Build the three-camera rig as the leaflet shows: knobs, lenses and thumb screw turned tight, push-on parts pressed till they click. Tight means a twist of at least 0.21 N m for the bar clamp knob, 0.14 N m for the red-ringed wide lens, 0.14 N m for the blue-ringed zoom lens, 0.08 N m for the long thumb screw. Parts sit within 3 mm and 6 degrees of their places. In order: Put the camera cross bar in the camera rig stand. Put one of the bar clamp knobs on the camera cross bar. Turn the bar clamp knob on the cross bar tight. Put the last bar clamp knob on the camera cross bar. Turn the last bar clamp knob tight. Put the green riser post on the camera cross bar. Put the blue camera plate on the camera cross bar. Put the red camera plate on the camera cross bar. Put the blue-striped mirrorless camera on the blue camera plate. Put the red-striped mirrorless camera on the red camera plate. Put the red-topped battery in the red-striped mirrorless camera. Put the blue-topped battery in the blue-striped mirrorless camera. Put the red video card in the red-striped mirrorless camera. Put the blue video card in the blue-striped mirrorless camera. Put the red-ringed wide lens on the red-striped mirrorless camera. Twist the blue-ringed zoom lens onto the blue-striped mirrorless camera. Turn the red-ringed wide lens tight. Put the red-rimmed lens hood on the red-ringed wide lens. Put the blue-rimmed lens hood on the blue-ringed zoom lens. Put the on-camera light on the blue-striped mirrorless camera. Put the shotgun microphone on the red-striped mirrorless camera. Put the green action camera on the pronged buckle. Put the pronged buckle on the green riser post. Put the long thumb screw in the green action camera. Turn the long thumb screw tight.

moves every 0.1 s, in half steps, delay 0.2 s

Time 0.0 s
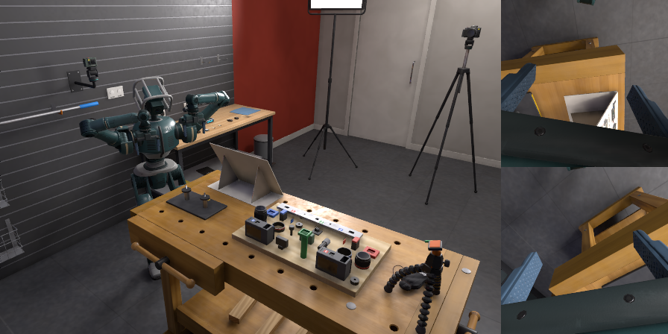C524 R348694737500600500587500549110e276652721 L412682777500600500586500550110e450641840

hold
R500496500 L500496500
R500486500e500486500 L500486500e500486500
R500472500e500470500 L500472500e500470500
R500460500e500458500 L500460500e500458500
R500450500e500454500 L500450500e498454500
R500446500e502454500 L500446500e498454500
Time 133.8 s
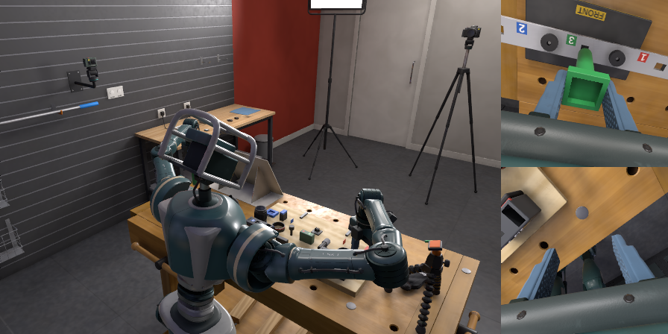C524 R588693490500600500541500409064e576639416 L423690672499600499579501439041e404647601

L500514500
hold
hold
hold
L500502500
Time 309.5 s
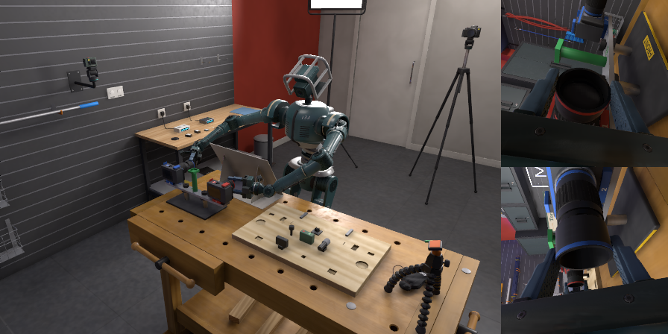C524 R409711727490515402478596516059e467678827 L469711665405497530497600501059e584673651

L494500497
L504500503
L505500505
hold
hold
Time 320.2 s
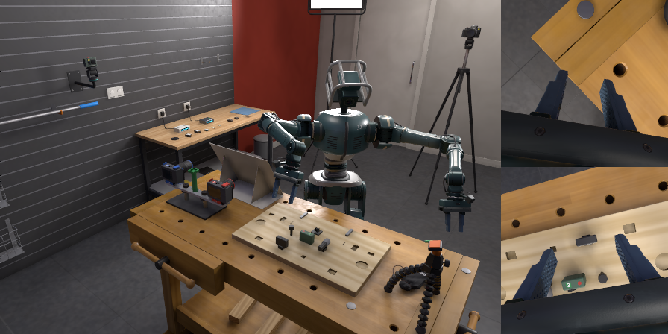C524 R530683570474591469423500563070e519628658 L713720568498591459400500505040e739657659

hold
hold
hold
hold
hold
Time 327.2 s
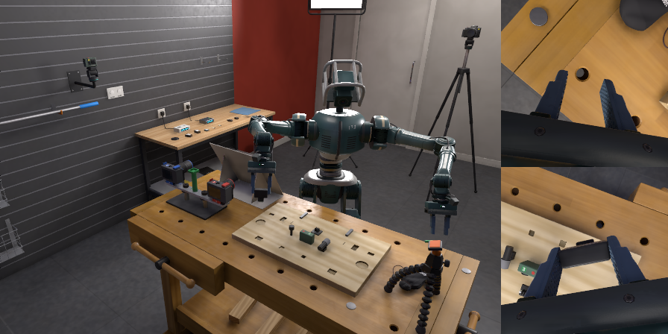C524 R502676576494592460401499512053e506634669 L688720562494591460401501517040e728657651

B486471422
B486472422
B486472422
B487474427
B488476435
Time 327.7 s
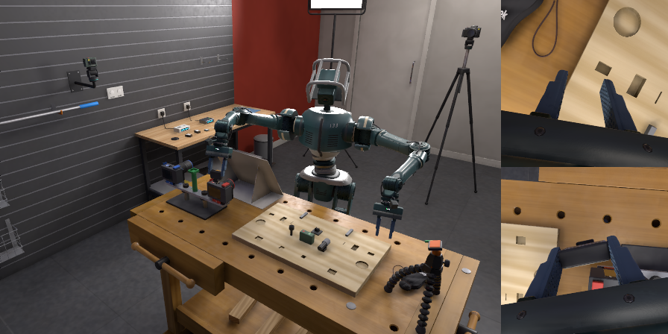C524 R453676624484592463408499539053e483634711 L628720559483591463410501543040e691657634

B490479444
B492482454
B495487466
B497492479
hold
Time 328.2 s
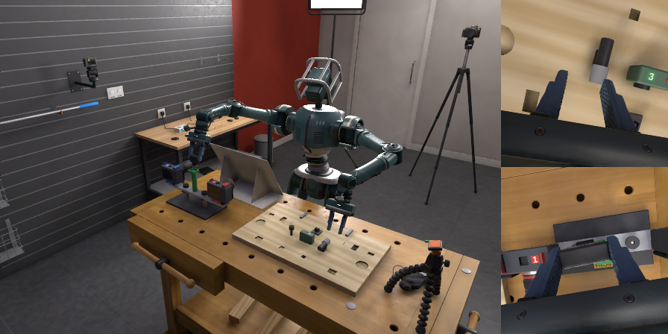C524 R425676668476591467418499557053e472634750 L583720568476591467421501561040e658657628

hold
hold
hold
hold
L495512493
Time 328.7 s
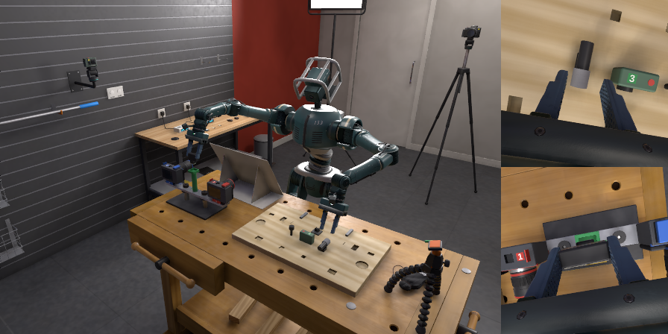C524 R423676673475592468419499559053e471634756 L578720569475591468422501563040e653657628

L491530482
L485546477
L483554477
L483556479
L485556481
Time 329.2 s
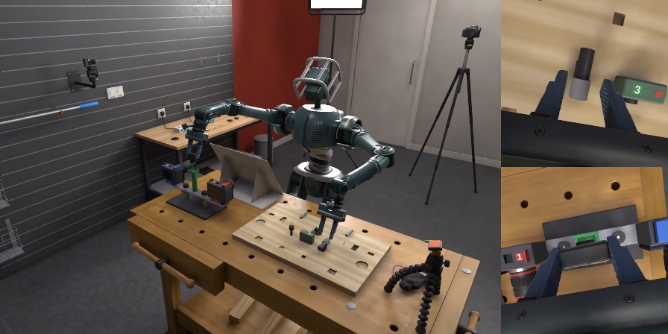C524 R423676673475592468419499559053e471634756 L576726566475591468422501563040e649659627

L488540486
L493524493
hold
L500502498
hold
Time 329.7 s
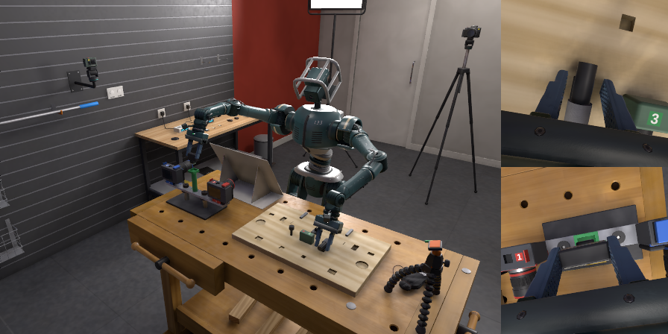C524 R423676673476592468419499559053e471634756 L573737562475591468422501563040e641665626

L500500500500500500460
hold
hold
hold
hold
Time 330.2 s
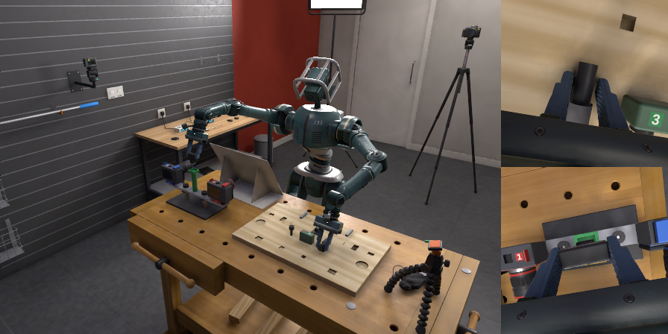C524 R423676673476592468419499559053e471634756 L573737562475591468422501563024e641665626

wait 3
L500486500
L500470500
L500446500
L500430500
L500420500
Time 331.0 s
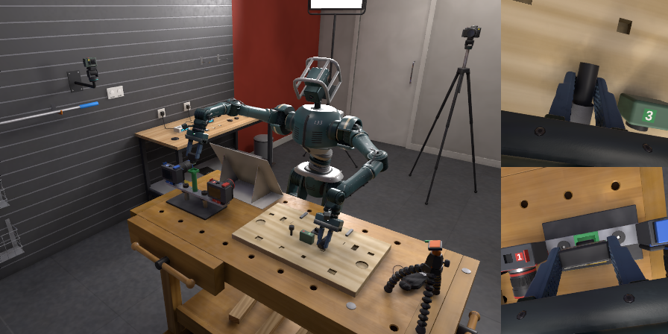C524 R423676673476592468419499559053e471634756 L573733562475591468422501563023e642664626

L500420502
L500420500
L500418500
L500418500e498462500
L500420500
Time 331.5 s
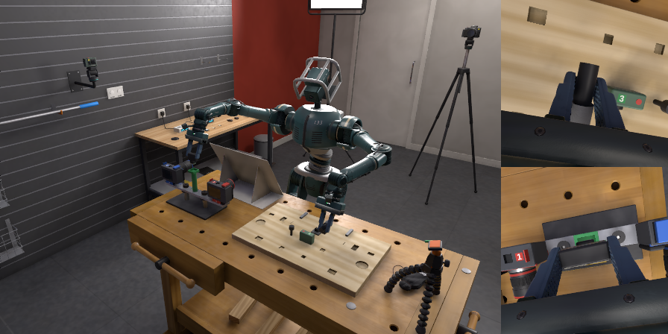C524 R423676673476592468419499559053e471634756 L573710562475591468422501562023e645655626

L500418500
L498420502
L486430510
L472444522
L447466540500498500500
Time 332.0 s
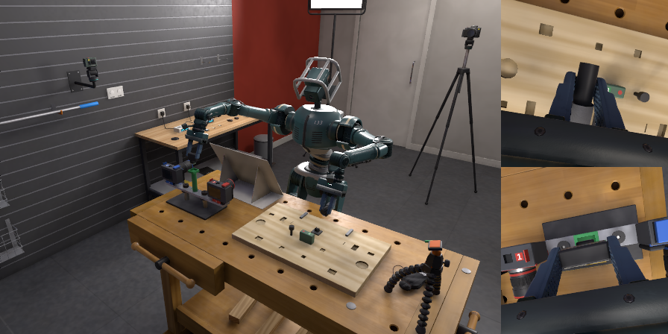C524 R423676673475592468419499559053e471634756 L572691562475591468422501562023e644648626

L424484556
L410498566500498500500
R500500500 L410500568
L408500570
L409500570500498500500e434482507
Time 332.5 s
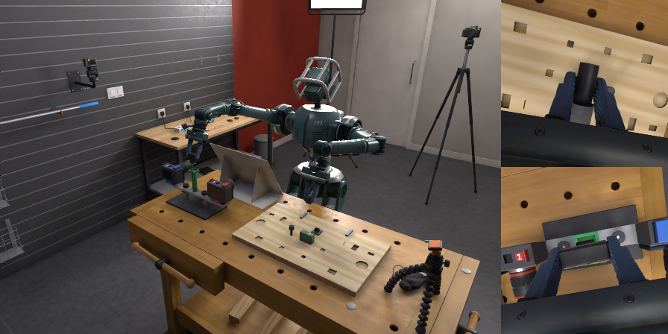C524 R423676673475592468419499559053e471634756 L555685575475591467421501561023e636644626

L408500570
L410498568
L408500570
L410500568500498500500
L410500568
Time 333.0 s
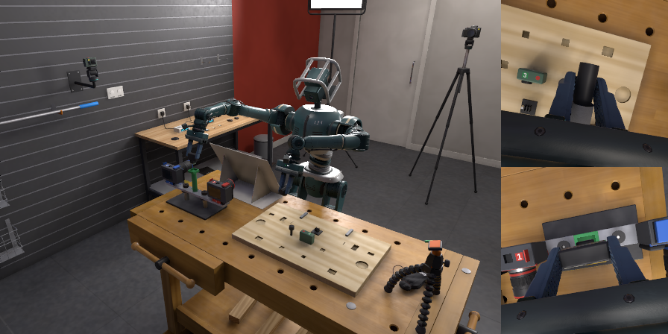C524 R423676673475592468419499559053e471634756 L531685592476591467420501560023e618640628

L408500568
L408500570500498502500
L412500569
L421500562
L433500552500500500500
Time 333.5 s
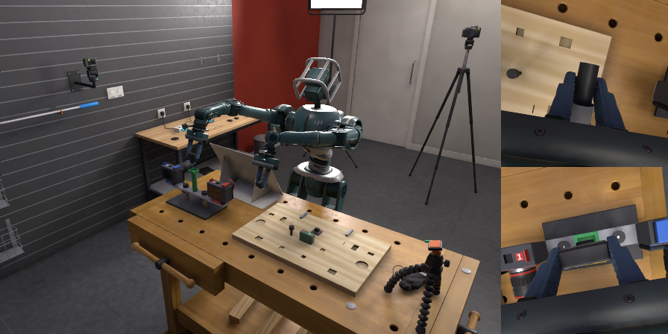C524 R423676673475592468419499559053e471634756 L506685610476591467419500559023e596640636

L456500533
L479500515
L496498501
hold
hold
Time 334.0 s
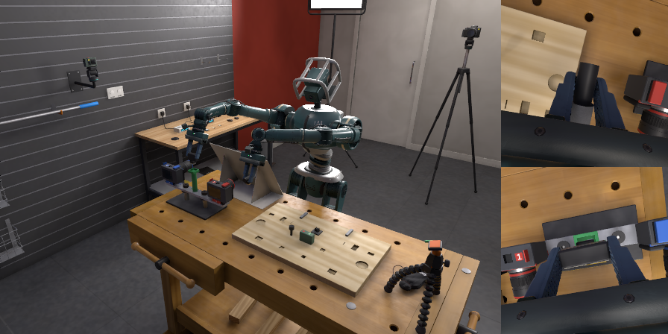C524 R423676673476592468419499559053e471634756 L494685619476591467419500559023e581641646

hold
L500500500500498500500
hold
B500497500
B501491499
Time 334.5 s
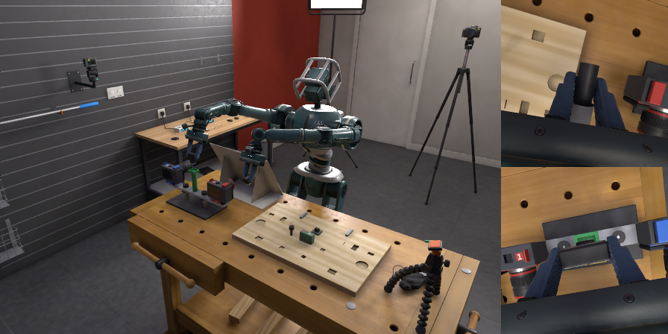C524 R423676673476592468419499559053e471634756 L494685619476591467419500558023e581641646

B501485498
B502478498
B502473497
B502469497
B502466496
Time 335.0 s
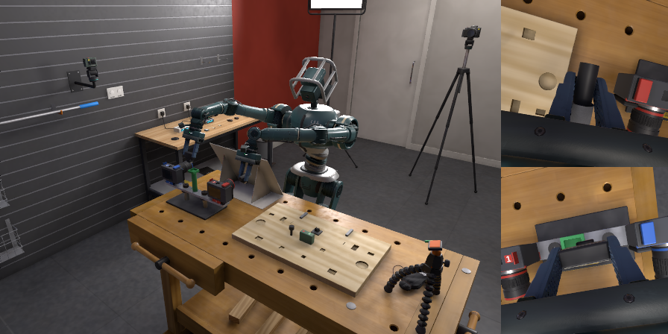C524 R417676678475592468420499560053e467634760 L488685623476591467419500559023e576641650

B502464496
B503463496
B503465496
B502466496
B502470497
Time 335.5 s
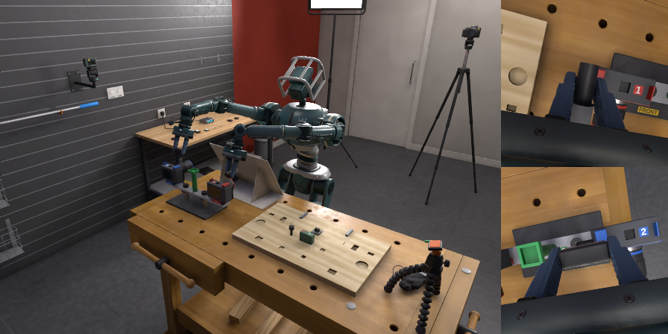C524 R401676691475592469421499561053e452634772 L471685635476591467420500560023e560641660

B502474497
B502480498
B501486498
B500493499
hold
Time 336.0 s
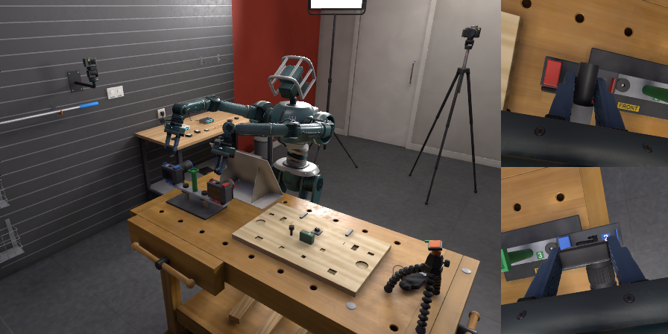C524 R389676701475592469421499562053e440634782 L458685644476591467420500560023e547641669

hold
hold
hold
hold
hold
